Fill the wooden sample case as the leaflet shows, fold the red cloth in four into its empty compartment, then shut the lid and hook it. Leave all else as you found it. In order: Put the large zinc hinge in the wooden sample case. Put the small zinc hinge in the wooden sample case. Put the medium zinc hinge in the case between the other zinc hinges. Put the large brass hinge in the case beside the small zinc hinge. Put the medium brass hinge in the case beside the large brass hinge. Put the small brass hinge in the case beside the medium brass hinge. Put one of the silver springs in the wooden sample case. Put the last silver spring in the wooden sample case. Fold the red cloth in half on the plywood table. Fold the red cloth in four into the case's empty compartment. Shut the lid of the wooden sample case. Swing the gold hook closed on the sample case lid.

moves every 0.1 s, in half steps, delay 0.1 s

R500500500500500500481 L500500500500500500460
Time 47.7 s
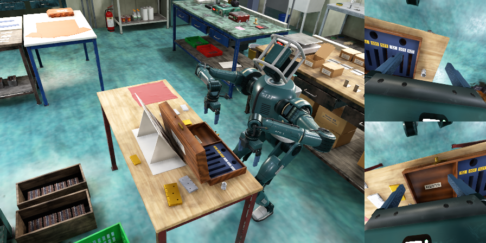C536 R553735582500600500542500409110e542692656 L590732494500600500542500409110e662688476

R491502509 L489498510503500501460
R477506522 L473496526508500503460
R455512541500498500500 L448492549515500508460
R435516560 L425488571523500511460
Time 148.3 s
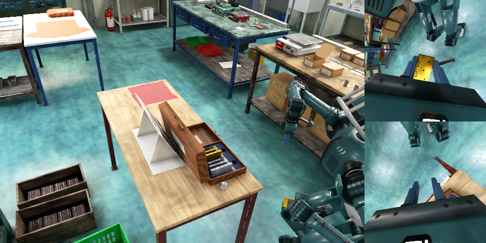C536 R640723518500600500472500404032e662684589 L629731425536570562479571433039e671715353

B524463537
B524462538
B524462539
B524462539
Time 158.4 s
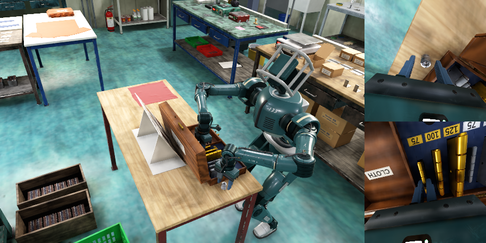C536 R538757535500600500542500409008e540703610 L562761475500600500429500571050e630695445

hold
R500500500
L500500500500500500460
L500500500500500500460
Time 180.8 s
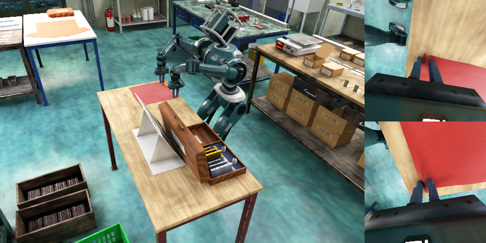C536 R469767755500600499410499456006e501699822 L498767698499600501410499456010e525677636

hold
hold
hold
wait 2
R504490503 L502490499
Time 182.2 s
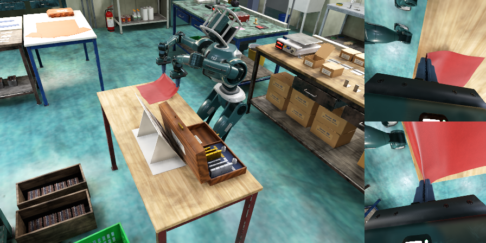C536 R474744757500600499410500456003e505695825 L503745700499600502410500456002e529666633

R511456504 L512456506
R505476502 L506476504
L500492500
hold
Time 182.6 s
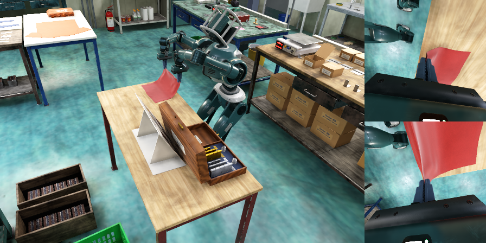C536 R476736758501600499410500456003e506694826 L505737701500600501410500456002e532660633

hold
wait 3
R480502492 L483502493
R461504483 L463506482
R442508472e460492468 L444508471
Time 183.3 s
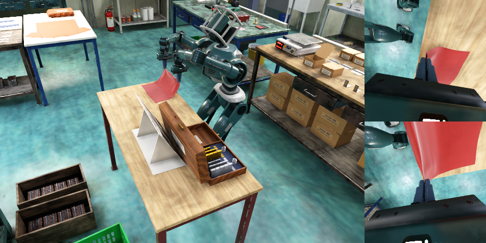C536 R474736757501600499410500456003e505694825 L504737700500600501410500456002e532661633

R434510467e454490460 L435510467
R428512466e456490459 L430514465
R429516467e457500456 L430520465
R429524467e458504454 L433526466
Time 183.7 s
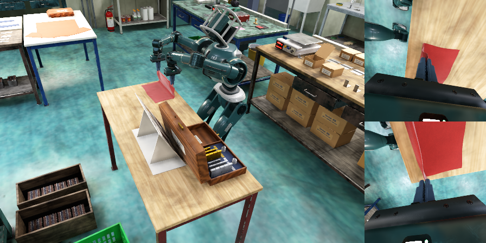C536 R459739750502600499410501456003e493692815 L489740693500600502410501456002e529668631

R434534467e464506457 L436534468
R438544472e466508456 L442544470
R444550476 L448552474
R457554480499500503500 L457554480
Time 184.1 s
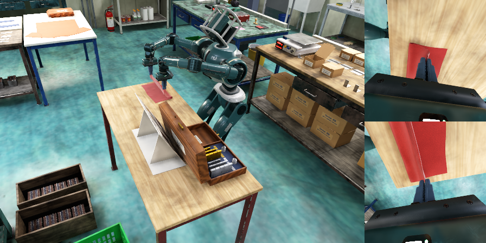C536 R445746743502600499410501456003e486694805 L475747687500600502410501456002e526676633

R468556484 L471556485
R477554489 L480554490
R483554493 L485554492
R487550495 L488550493
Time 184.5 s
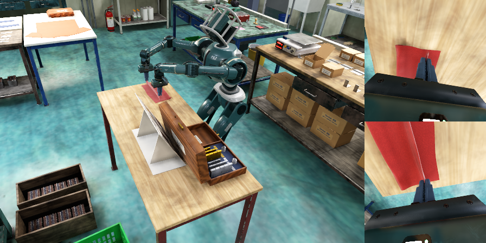C536 R438758740501600499410500456003e483698800 L469759684500600502410501457002e523684635

R490542498 L491540495e495522509
R495524498e497504495 L495522498498500501500e498506510
R498508501500500500519 L499506498498500501519
hold
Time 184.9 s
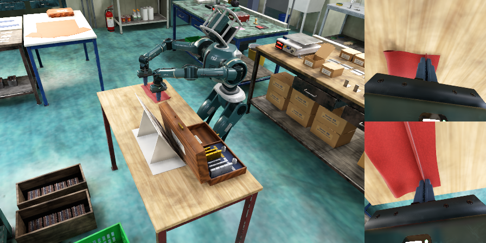C536 R437765739501600499410500456005e482700799 L467766683499600501410500457002e523687636

hold
hold
hold
hold
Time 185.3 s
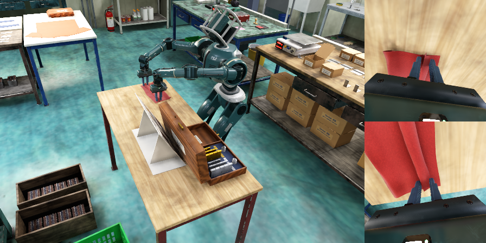C536 R437765739501600498410500456022e482700799 L467766683499600501410500456021e523687636

R497500499 L497500499
R486500493 L486502493
R473498486 L474500488
R465492481 L465494483
R465484481 L465486483
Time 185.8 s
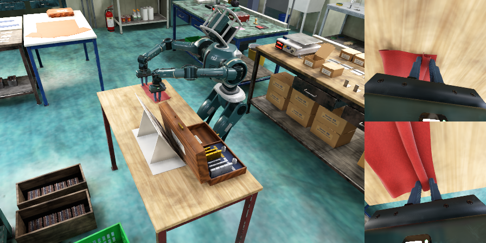C536 R434765738501600498410500456022e481700796 L464766681499600501410500456021e522688637

R473474486 L473474486
R483470493 L482466491500498500500
R492478497 L492458497500496500500
L504456503500490500530
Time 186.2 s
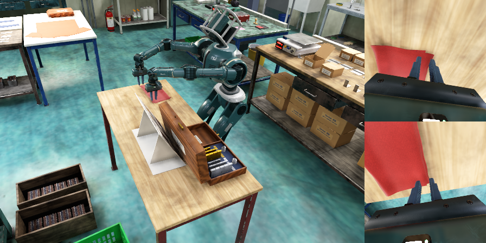C536 R428760735501600498410500456022e479699791 L459761678500600501410500456021e522689639

L521464512499466503500e509460487
R500496500 L534474521499440507500e514450482
R503482496500502500500 L546484527501424506500e515450484
R507466488500510500530 L550488530503418507500e515452489
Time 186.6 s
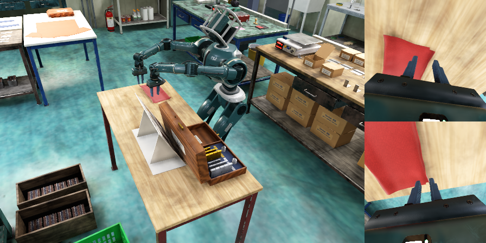C536 R428759735501600499410500456022e478698791 L464753682496600500428497431048e524678636

R525466459504532498500 L550490530503416507500e517450494
R543474433505556497500 L550490530503416507500e515452504
R556482413506572499500 L551490529506416508500e516450510
R559488405506578499500 L550490530508418507500e516450515
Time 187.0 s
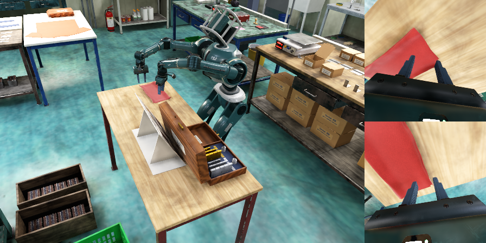C536 R434752725502600500401502484048e476695785 L474751687490599498482496402051e528667637

R562492402506580499500 L547490529508422507500e516452519
R563492404508580498500 L543492526508428507500e516456524
R563492404509580500500 L534494519507444506500e514466520
R561490405507580501500 L521496512506464504500
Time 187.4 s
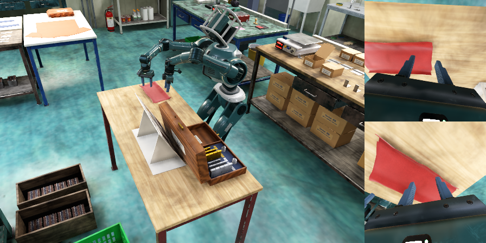C536 R448750704504600504409501541052e473694769 L484749693485599496536502407051e531658641

R558492408507578501500 L510498506503482501500
R551492416508570503500
R540494435506554504500 L500500500500500500500
R527496458504534503500
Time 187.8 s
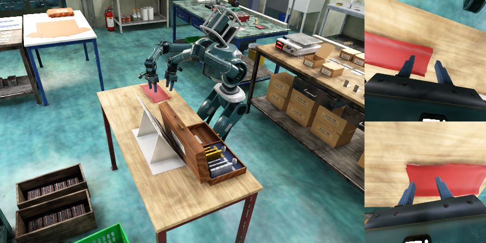C536 R459748685505600508443496582052e474692753 L486749694484599496547504412051e531657642

R513498481500518500500
hold
hold
hold
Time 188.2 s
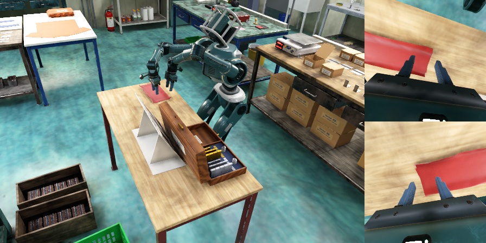C536 R462748681506600508453496588052e474692751 L486749694484599496547504412051e532657642

hold
R501518497 L496518495
R501538493 L490538489
R500556491 L488554484
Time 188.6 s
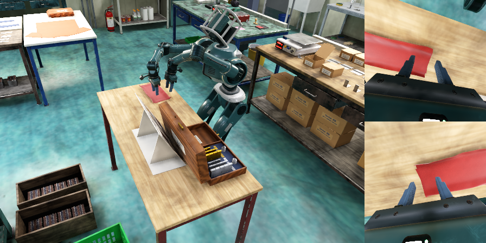C536 R462752680506600508453496588052e474694750 L485752693484599496547504412051e530659642

R500562491 L485562483
R502556495 L489556485
R500544496 L494544492
R499534498 L499534498e489530492
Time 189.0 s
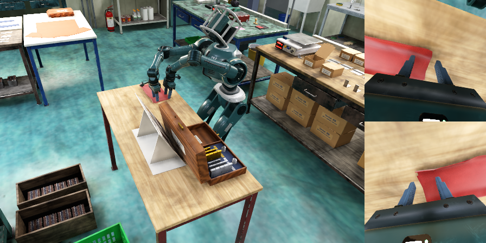C536 R462763679506600508453496588052e475700748 L483764690484599496547504412051e527666642

R502528499 L500528500
R502518499 L499518498
R500506500
hold
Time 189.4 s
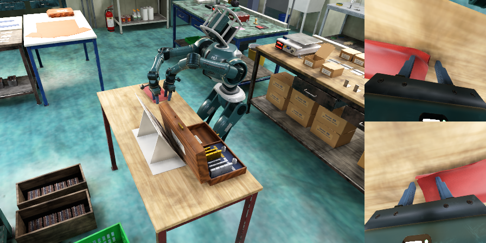C536 R462767679506600507453496588052e475702748 L483767690484599496547504412051e526669641

hold
hold
R496506506 L496508506
R493506512502500499460 L493508514502500499460
R490506520502500499460 L491506518503500501460
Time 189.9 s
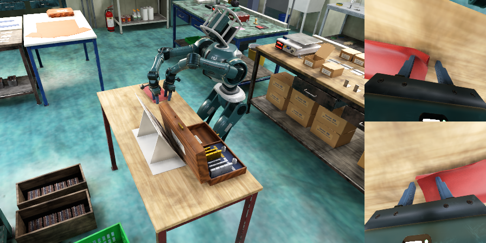C536 R462767679506600507453496588052e475702748 L483767690485599495547503412053e525670641

R488506521502500499460 L489506523503500501460e493520503
R490506520500500500490 L487506524503500501460e492524502
R491506518500500500490 L491506518503500501467e494520501
R493506512500500500490 Le496512502
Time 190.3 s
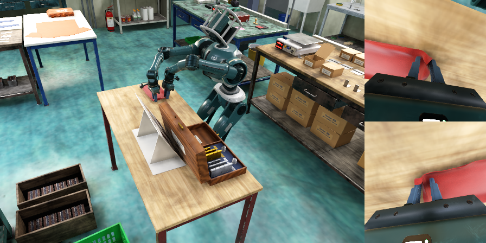C536 R460766683505600507453496588022e474702752 L480767695484599497547505412016e524674643

R496506506502500499490
R500506500502500499493
R499506498500500500494
hold
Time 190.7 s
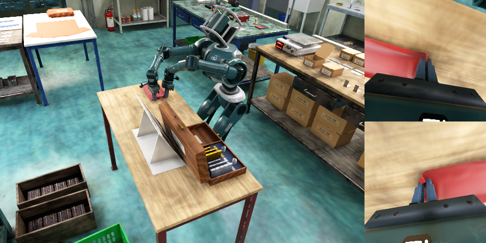C536 R460766684505600508453495588007e474701752 L480767695484599497547505412003e524674642

R500506500
hold
R500504500 L502506499
R498492501 L500494500
R497476504 L498478501
R494458507 L496460506
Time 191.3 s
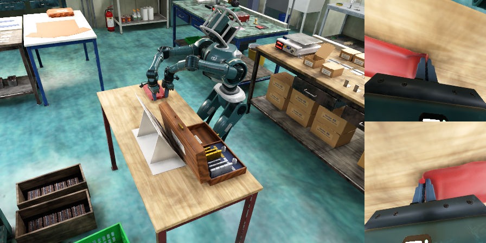C536 R459764684505600508453495588005e474700753 L480765695484599497547505412003e524673642

R494450512 L495450513
R493456512 L493454512
R493466512 L494464512
R496480506 L496480506
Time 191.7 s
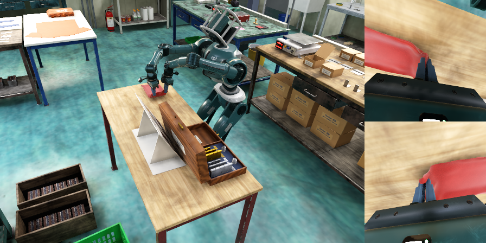C536 R458755687505600508453495588005e473696755 L479756698484599497547505412003e525669643

R499494503 L499494503
hold
hold
R500500500
hold
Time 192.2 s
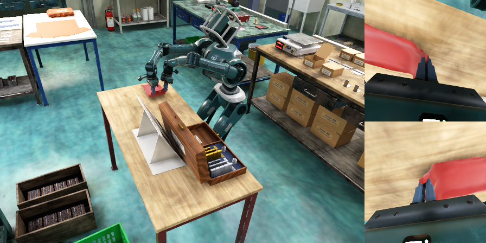C536 R458754687505600508453495588005e473696756 L479755698484599497547505412003e525669643

R504490503498500501500 L503490501497500504500
R510472506494502507500 L508472503494502507500
R515452508491504513500e498466534 L514450507492504511500e518450514
R519438511490504516500 L518436509490504516500
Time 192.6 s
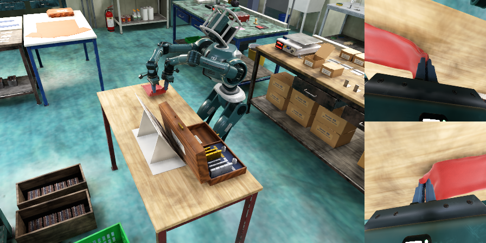C536 R460749688500600504454496589005e473692760 L480749699480598493545504411003e527664644

R519430513488504517500 L520430510488504517500
R521430512488504517500 L520430510486504518500
R519436511489504514500 L520434508487502515500
R516448510490502511500 L516446506491502513500
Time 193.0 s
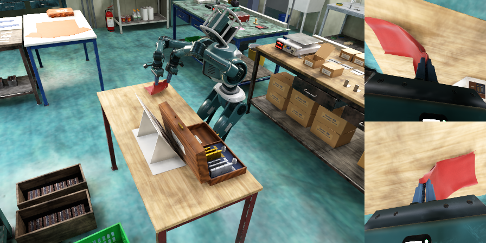C536 R464734691488599496457499590005e474684768 L484734701467593485543501410003e534651648

R510464506493502508500 L511464504494502510500
R505484502 L504484503
hold
hold
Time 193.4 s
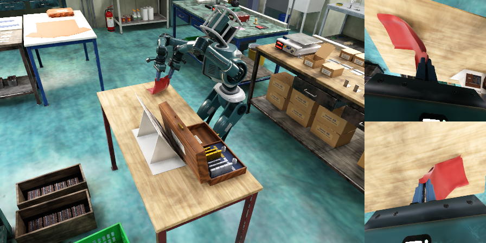C536 R465729692484598493458500591005e475682771 L486730701463591483542500409003e536648649

hold
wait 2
B500502500
B500506500
B500510500
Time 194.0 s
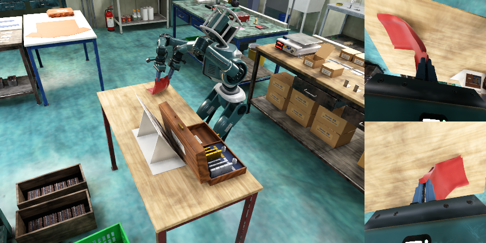C536 R466729691485599493458500591005e475682770 L486730701463591483542500409003e536648648

B500513500
B500516500
B499518500
B499521500
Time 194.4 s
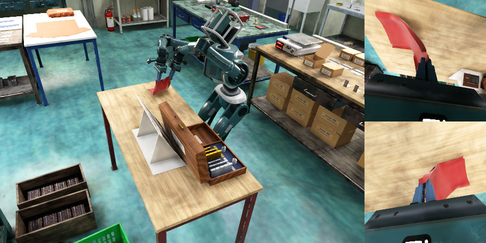C536 R468729686485599493458500591005e478682764 L488730695463591483542500409003e539648642

B500524500
B500527500
B500529500
B499531500
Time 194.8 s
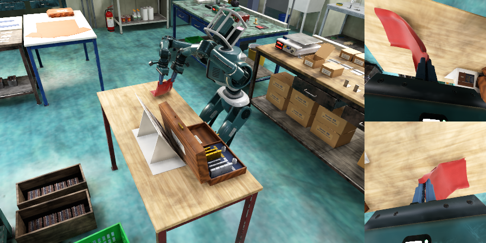C536 R472729676485599493458500591005e482682754 L493730686463591483542500409003e544648632

B499532500
B499534500
B500536500
B500538500
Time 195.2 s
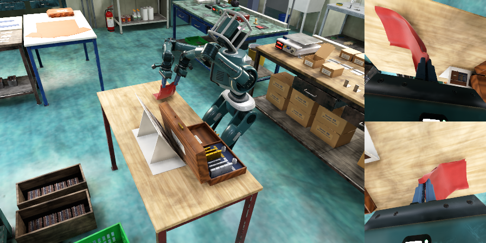C536 R478729663485599493458500591005e489682740 L499730673463591483542500409003e550648618

B499538500
B499539500
B499540500
B500540500
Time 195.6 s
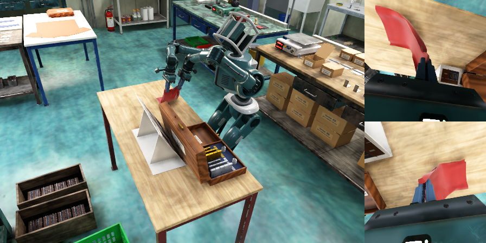C536 R485729650485599493458500591005e494682729 L505730660463591483542500409003e555648607

B500540501
B499540501
B499539500
B499538500
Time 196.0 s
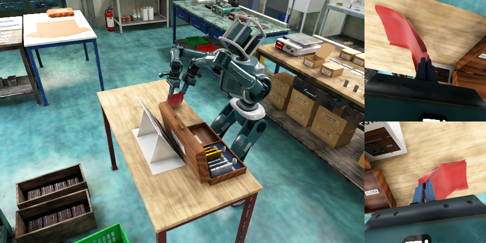C536 R493729632485599493458500591005e503682709 L513730642463591483542500409003e564648587

B500537500
B500536500
B500534500
B499533500
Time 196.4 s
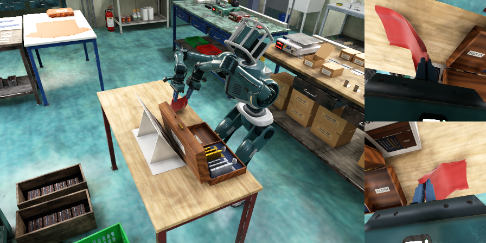C536 R499729618485599493458500591005e509682695 L519730627463591483542500409003e570648573

B499531500
B499528500
B500526500
B500524500
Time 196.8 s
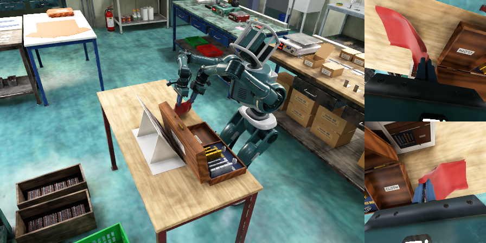C536 R504729607484599493458500591005e513682686 L524730617463591483542500409003e575648564

B500521500
B499518500
B500515500
B500512500
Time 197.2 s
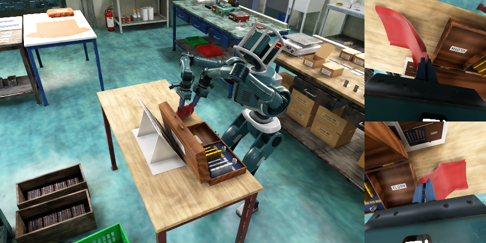C536 R508729598485599493458500591005e518682676 L529730608463591483542500409003e579648555

L500500500 B500509500
B500506500
hold
hold
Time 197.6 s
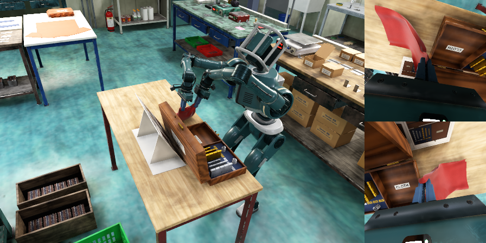C536 R510729595484599493458500591005e519682674 L530730604463591483542500409003e580648552

hold
hold
hold
hold
R507506488 L507506488
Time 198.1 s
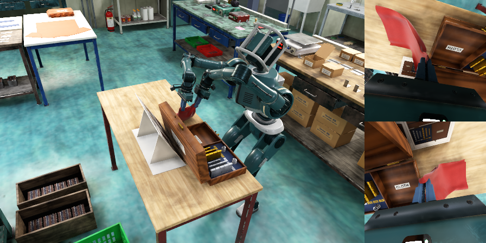C536 R510729595485599493458500591005e519682674 L530730604463591483542500409003e580648552

R516510473 L517512474
R525514455498500501500 L525514455499500498500
R531516443497500499500 L531514443497500499500
R533514435495500498500 L533512435495500498500e523486456
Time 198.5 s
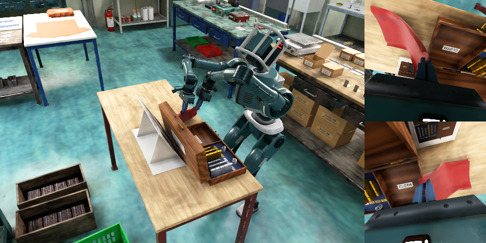C536 R513732588485598492458501591005e518683666 L534732598463591483542500409003e583647545

R533510429495500498500 L534510431495498498500e528484456
R533504429495500498500 L533504429494498496500e531486454
R534502428492498497500 L534504428494498496500e533490453
R533502429492498497500 L534502428494498496500e533490453
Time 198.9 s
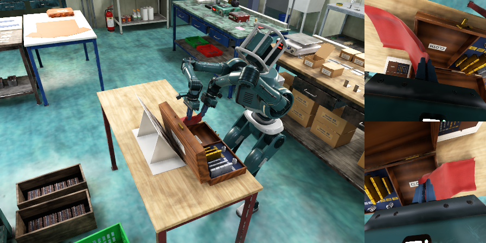C536 R521733573486598489458505591005e519684653 L541734583465591479543495410003e589644535

R532502427492500497500 L533502429492498497500
R534502426492500497500 L532502427492498497500
R532502427493500499500 L534502426492500497500
R533500429493498499500 L534500428494500496500
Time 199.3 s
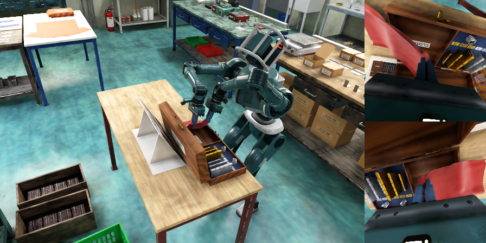C536 R528734558489598483458511590005e523685639 L548734567467591474544490411003e597643524

R533500429492498497500 L534502428494498496500e546496458
R533502429492500497500 L533502429491498495500
R533502429492500497500 L533502429492498497500
R532500432494500496500 L532502432492498497500
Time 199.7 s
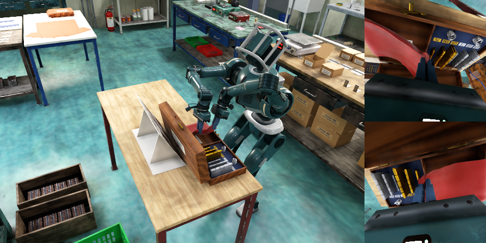C536 R535734542491597478457516589005e528686627 L555735552470590469544485411003e607643515

R529500435495500498500 L531500434494498496500e546530443
R522500449495500498500 L522500449495498498500e535540443
R516502464496498500500 L517502465e524538458
R507500483 L507500483497498499500e509520478
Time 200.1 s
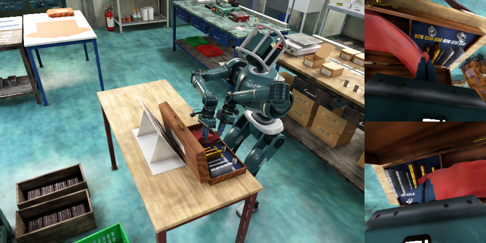C536 R541734530493597475458520588005e535687618 L561735539471589466545481413003e615650504

R503500496498500501500 Le501508493
hold
L500500500
hold
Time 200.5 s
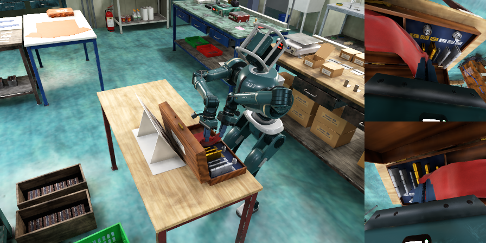C536 R541734529493596474457521588005e535687617 L562735538472589465545480413003e615651503

hold
hold
R490502520 L491502522498502501500
R481504544498502501500 L481504544496502502500
R473506568496502502500 L473506568497500504500
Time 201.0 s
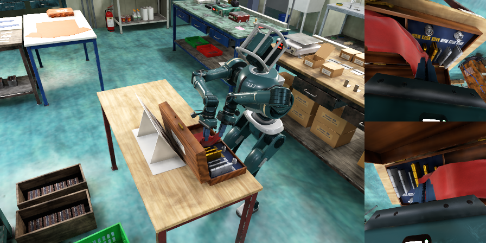C536 R539735533492596473457521588005e531687622 L560735542471589464545479413003e610650506

R467510580495502504500 L469508579495500504500e419486572
R466518583494502505500 L468516582494502505500e414490585
R466526583491500504500 L467526580491502504500e414502590
R469540575488500503500 L468540573489500505500e414516594
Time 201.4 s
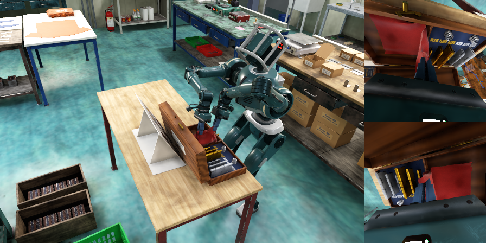C536 R532738550488594468458524587005e521689641 L553739559468586460545476414003e592648524

R471552565487500504500 L473552564487498504500e419528599
R477556553484500503500 L478556552484498503500
R481556544483500501500 L482554542484498503500
R485554534485498501500 L485552534486498502500
